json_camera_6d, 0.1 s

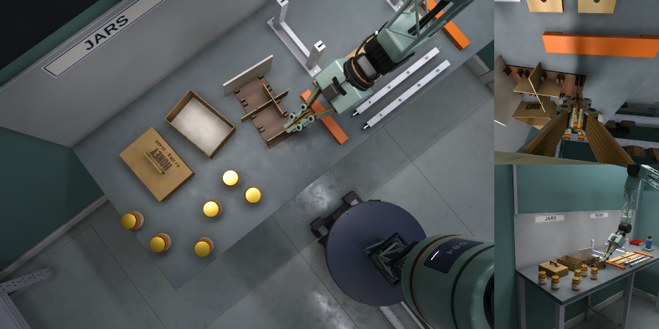R 136 -118 1051, -57 43 70, 53 84 -9, 1. Camera 1104, 0 -10 -99
{"arm": {"position": [0.136, -0.118, 1.051], "rotation": [0.628, -0.323, 0.707, 0.532, 0.842, -0.087], "gripper": 0.001}}

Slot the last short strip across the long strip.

{"arm": {"position": [0.136, -0.119, 1.042], "rotation": [0.630, -0.324, 0.705, 0.531, 0.843, -0.087], "gripper": 0.000}}
